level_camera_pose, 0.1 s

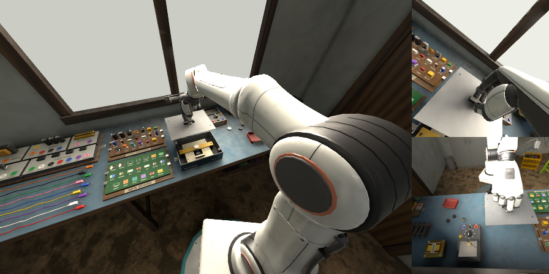R -90 454 572, 1 100 -1, -36 1 93, 8, tips 21 51 176, 34 80 178, 9 81 178, -14 60 80, -31 60 73. Base. Head 4 45. Camera 606, 0 71 70, 100 0 0
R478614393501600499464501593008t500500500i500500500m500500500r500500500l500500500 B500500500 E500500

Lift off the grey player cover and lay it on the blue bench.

R472617405500600501464499593000t502524491i497488495m499488494l501500500
